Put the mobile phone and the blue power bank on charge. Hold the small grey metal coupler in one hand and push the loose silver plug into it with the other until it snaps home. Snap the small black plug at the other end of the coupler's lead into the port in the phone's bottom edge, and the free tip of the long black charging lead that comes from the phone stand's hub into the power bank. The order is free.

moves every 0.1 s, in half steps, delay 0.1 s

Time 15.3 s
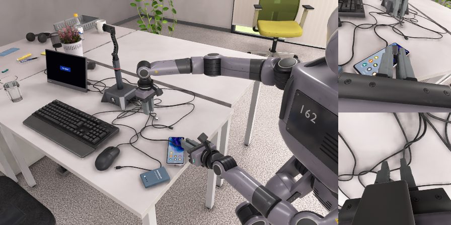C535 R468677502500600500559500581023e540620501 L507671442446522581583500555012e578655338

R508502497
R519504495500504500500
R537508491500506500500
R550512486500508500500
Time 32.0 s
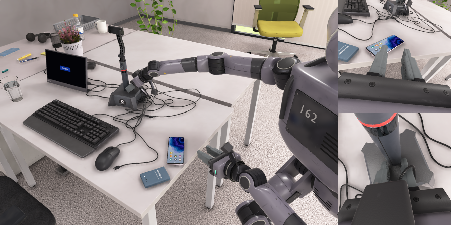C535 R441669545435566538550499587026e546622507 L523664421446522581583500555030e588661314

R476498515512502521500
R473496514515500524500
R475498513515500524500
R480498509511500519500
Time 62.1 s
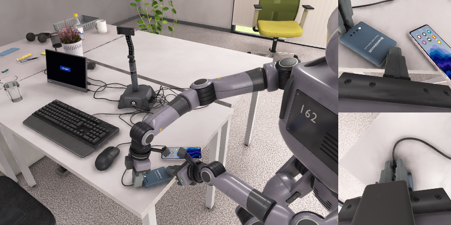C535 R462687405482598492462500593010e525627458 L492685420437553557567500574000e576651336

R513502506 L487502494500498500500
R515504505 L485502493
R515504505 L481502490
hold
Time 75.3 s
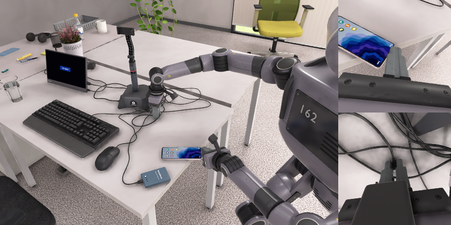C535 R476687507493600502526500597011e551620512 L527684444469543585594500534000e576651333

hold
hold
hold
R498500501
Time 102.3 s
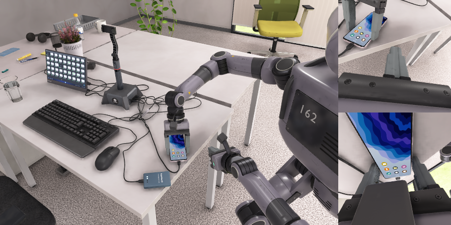C535 R500687443502594466600500505067e550623510 L531673432469543585594500534000e577650318

R488502509500524500500
R492502507500520500520
R495502504
R499502503502504499500
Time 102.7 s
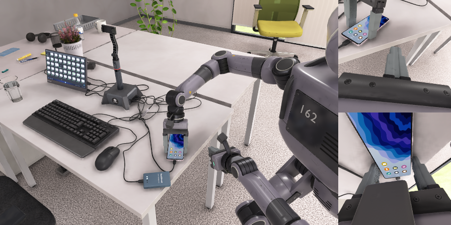C535 R498687444496594465599500490067e551622511 L531673432469543585594500534000e577650318

hold
hold
hold
hold
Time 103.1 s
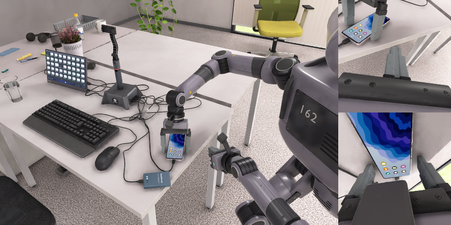C535 R498687445496594466599500489087e551622511 L531673432469543585594500534000e577650318

hold
R498490501 L502498495500500500540
R501478504 L505496492500500500540
R505456509 L510494486500500500540
R513440512 L513492483500500500540
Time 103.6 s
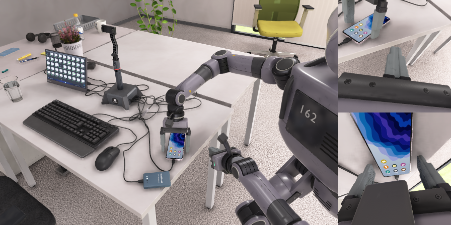C535 R498685445496594466599500489087e552622512 L532672431469543585594500534000e578650317

R521428518 L513490478500500500540
R528426519 L513490478500500500540
R525440516 L511492483500500500530
R519462510 L507494491
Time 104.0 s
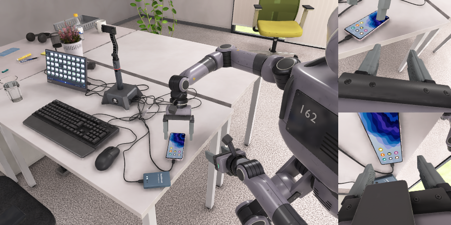C535 R502671448496594466599500489087e556616516 L535671426469543585594500534065e579650313

R510482505 L502498495
R503494503
hold
hold
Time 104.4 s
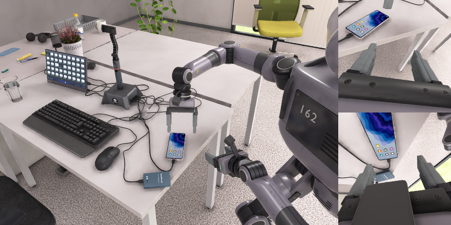C535 R505665450496594466599500489087e559614518 L535670425469543585594500534070e580650311

hold
hold
hold
hold
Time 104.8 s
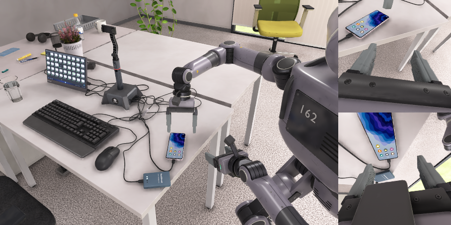C535 R505666450497594466599500489087e559614518 L535670425469543585594500534070e580650311

hold
hold
hold
hold
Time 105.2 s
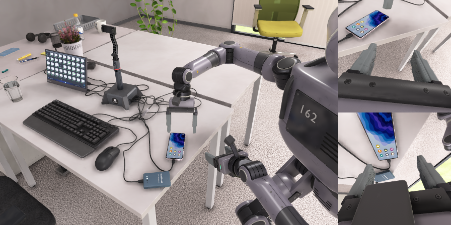C535 R505666450497594466599500489087e559614518 L535670425469543585594500534070e580650311

done
